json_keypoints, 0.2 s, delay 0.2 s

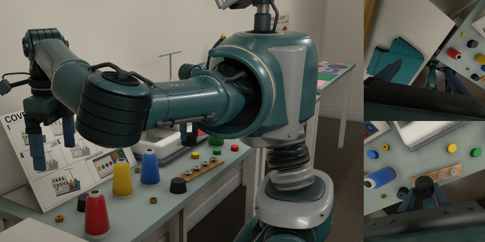R 303 -261 140, 1 0 -100, -37 -93 0, 47. L 356 356 297, 0 -1 -100, 17 -99 1, 110. Base. Camera -157 982 599, 35 -89 -30, -93 -36 0
{"right": {"points": [301.9, -261.3, 260.0, 315.4, -230.3, 140.1, 290.9, -292.3, 139.8]}, "left": {"points": [356.5, 357.2, 417.3, 366.8, 292.1, 297.8, 345.3, 420.3, 296.8]}, "base": [0.0, 0.0, 0.000]}

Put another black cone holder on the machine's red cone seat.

{"right": {"points": [284.2, -358.7, 274.1, 298.0, -332.4, 153.9, 272.6, -387.3, 154.2]}, "base": [0.0, -0.1, 0.000]}
